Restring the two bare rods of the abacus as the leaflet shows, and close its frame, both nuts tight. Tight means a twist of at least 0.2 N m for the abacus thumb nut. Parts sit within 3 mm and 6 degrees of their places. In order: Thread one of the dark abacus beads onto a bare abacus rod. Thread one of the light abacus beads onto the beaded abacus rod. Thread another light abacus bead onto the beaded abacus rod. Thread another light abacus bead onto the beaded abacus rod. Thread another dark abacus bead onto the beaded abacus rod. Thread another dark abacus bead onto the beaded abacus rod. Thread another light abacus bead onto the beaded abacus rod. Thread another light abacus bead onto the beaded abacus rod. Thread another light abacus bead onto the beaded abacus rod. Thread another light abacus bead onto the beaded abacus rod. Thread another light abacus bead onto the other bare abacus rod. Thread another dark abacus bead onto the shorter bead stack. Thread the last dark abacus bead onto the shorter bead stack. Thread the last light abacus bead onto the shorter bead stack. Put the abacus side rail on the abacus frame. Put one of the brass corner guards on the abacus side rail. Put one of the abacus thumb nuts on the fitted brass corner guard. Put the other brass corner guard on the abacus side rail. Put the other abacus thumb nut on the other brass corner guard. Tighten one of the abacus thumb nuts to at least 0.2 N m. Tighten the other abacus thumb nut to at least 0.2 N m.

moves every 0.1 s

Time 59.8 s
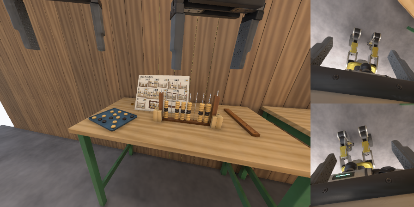C520 R524502299500600500598500518110e582481274 L457493307500600500598500518110e432473249 E490520

hold
R500498500 L500498500
R500491500e500491500 L500491500e500491500
R500483500e500482500 L500483500e499482500
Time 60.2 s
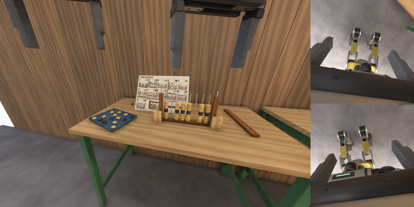C520 R524501299500600500598500518110e582482274 L457492307500600500598500518110e432474249 E490520

R500477500e500477500 L500477500e500478500
R500473500e498477500 L500474500e507477499
R500475500e498478500 L500475500e507477499
R500479499e500479500 L500478500e502479500
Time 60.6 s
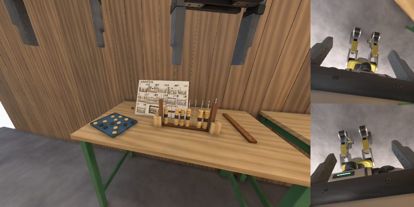C520 R524500299500600500598500518110e581482274 L457491307500600500598500518110e434473249 E490520

R500480500e500480500 L500480500e500480500
R500480500e500480500 L500481500e498480500
R500484500e502481500 L500483500e494481501
R500490500e503485501 L500490500e493484500
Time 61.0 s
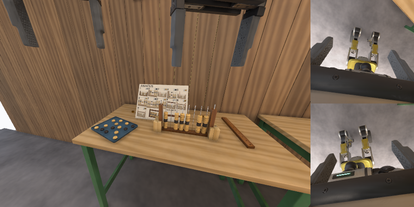C520 R524501299500600500598500518110e582482274 L457492307500600500598500518110e433474249 E490520

hold
hold
hold
hold
hold
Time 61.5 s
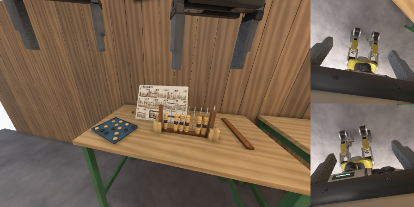C520 R524502299500600500598500518110e582481274 L457493307500600500598500518110e432473249 E490520

R500500500 B501500497
B503500490
B506500478
B509500466
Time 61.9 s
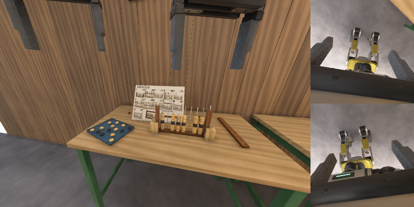C520 R524502299500600500598500518110e582481275 L457493307500600500598500518110e432473247 E490520

L501500501 B512499456
R501500500 B515499447
B518499438
B519499431
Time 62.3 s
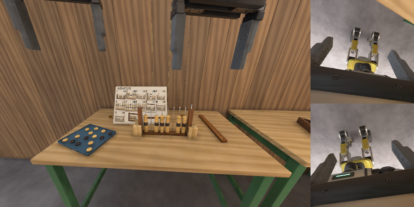C520 R524502299500600500598500518110e581481275 L457493307500600500598500518110e432473246 E490520

B520499426
L501500500 B521499423
B522498422
B522498422
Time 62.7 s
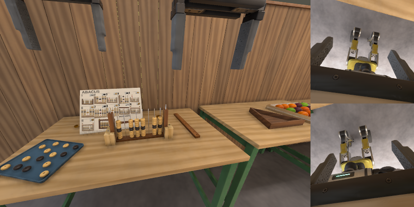C520 R524502299500600500598500518110e581481276 L458493307500600500598500518110e432473246 E490520

R501500500 B522498423
B520499427
B518499433
B517499440
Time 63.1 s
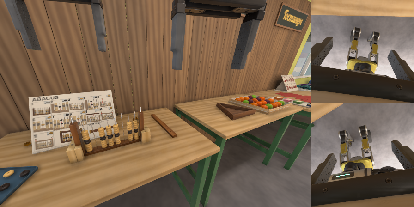C520 R524502299500600500598500518110e581481275 L458493307500600500598500518110e432473246 E490520

B515499448
B512500458
B508500468
R499499499 L499499499 B505500480
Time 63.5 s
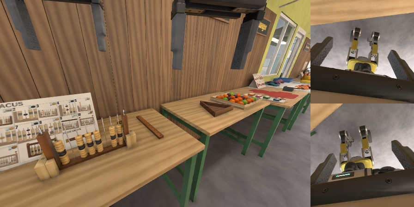C520 R524502299500600500598500518110e582481275 L458493307500600500598500518110e432473248 E490520

R499500500 L499499499 B503500492
B504500504
B510500518
B519500532
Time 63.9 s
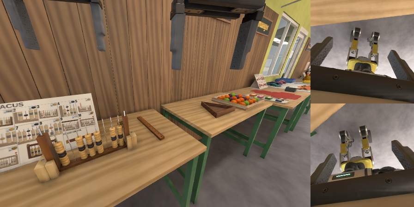C520 R524502299500600500598500518110e583481273 L457493307500600501598500518110e433473249 E490520

R498500502 L498501502 B527501544
B534502555
B539502564
L499500500 B543503570
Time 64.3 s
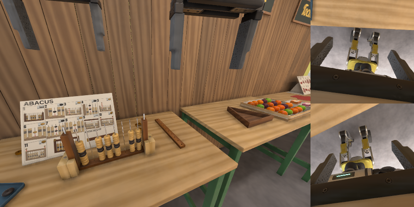C520 R523502299500600500598500518110e584481270 L457493307500600500598500518110e433473248 E490520

B545503574
B545503575
R499500500 B544503574
L500500499 B541503569
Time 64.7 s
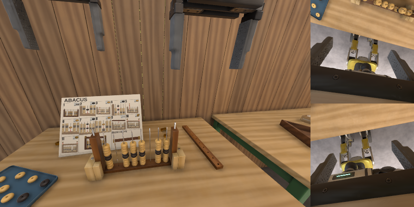C520 R523502299500600500598500518110e584481270 L457493307500600500598500518110e433473248 E490520

B538502563
R500500499 B532502554
B526501543
B518501530
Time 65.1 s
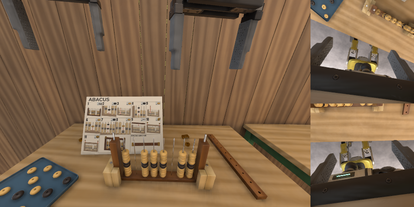C520 R523502299500600500598500518110e583481272 L457493307500600500598500518110e432473248 E490520

B510500517
R502500499 L502499500
L502499499
hold
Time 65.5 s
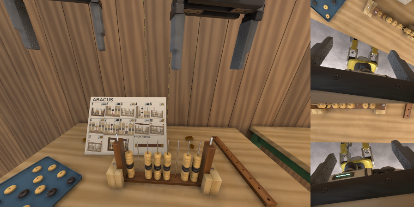C520 R524502299500600500598500518110e582481275 L457493307500600500598500518110e432473249 E490520

hold
hold
hold
hold
E504507
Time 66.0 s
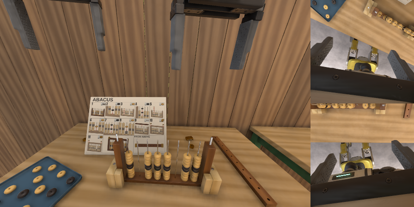C520 R524502299500600500598500518110e582481275 L457493307500600500598500518110e432473249 E490521

E516528
E531556
E542575
E541573
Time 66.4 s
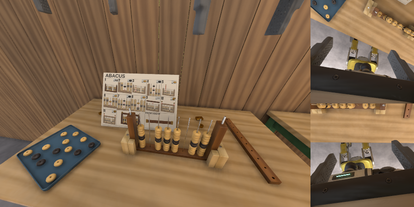C533 R533496296500600500600500505110e588476265 L468488313500600500600500505110e435467258 E497534

E528550
hold
hold
hold
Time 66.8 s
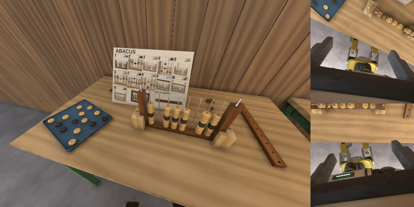C541 R538494295500600500600500498110e590473260 L474485316500600500600500498110e438465264 E501541

hold
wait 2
R511509503 L494513501500500500460e484503502
R524520507 L487527503500499500460e468507505
R534528511 L482538505500498500460e461511505
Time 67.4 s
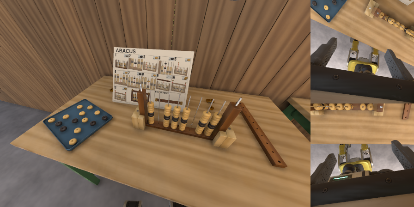C541 R542498296500600500600500498110e595476259 L471490317500600500600500498080e431466265 E501541

R539532513 L479543505500498500460e460514505
R542533513 L477546504500499500466e460518506
R543534513 L477547505500499500500e465517504
R542534513 L477547505500498500500
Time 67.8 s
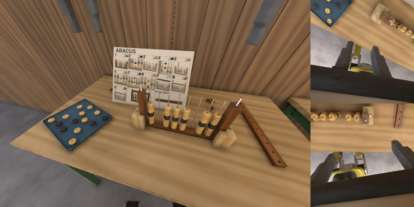C541 R560512302500600500600500498110e609487257 L462510319500600500600500501036e415473267 E501541

R542534513 L477547505500498500500e469522506
R541533513 L477547505500498500500
R539531512 L477547505
R532525509 L477547505500498500500e474528506
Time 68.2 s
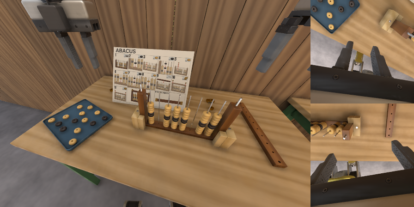C541 R578526307499600500600501498110e618500254 L452531321500600500600500503036e402482269 E501541

R523519507 L477547505500498500500
R512510504 L476547505500498500500
L477547505e479530503
L477547505500498500500
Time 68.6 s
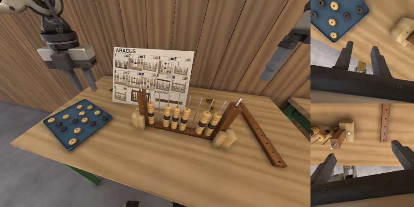C541 R584531309500600500600500498110e620504253 L442551323500600500600500506036e392495271 E501541

L477548505e483530501
L477547505500498500500e484530500
L477547505e487528500
L479546504500498500500e488528499
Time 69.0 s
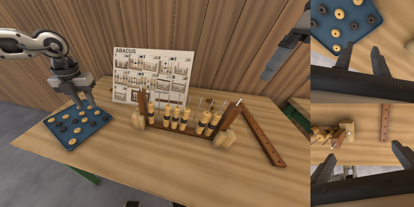C541 R584531309500600500600500498110e621504253 L432572325500600500600500509036e385508271 E501541

L482544504e491526500
L487536503e495516500
L494527501e499509502
L498514500
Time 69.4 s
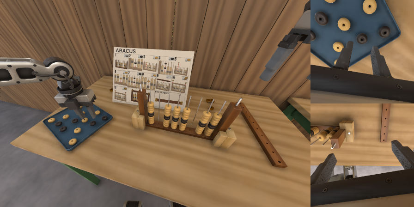C541 R584531309500600500600500498110e620504253 L427588326500600500599500510036e383516271 E501541

hold
hold
hold
hold
L501508501500499500500e500508503
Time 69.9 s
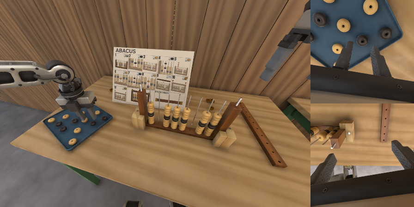C541 R584531309500600500600500498110e620504253 L426589326500600500599500510036e383516271 E501541

L501516502e500511504
L499518501e500509503
L500514500e500507502
L500513500
